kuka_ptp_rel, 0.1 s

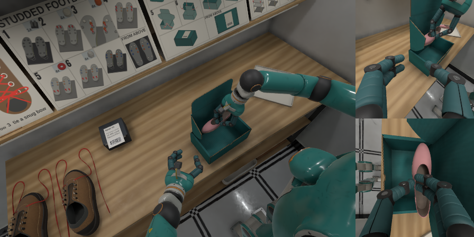R joints 73 21 -45 93 64 -95 64, 462 71 952, 11 31 -94, 98 13 16, 0, tips 0 -8 145, 12 7 146, -12 5 146. L joints -55 106 35 129 34 9 137, 392 276 990, 63 -63 -46, -71 -71 1, 42, tips 0 30 145, 12 -29 147, -12 -29 147. Torso joints 477. Base. Camera 163 376 1636, 51 -20 -84, -50 -86 -10

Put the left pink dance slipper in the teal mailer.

R: PTP_REL {A1 -1.48, A2 -0.17, A3 -0.79, A4 -0.29, A5 -1.56, A6 1.51, A7 0.37}
R: GRIP(0.4)
L: GRIP(42.4)
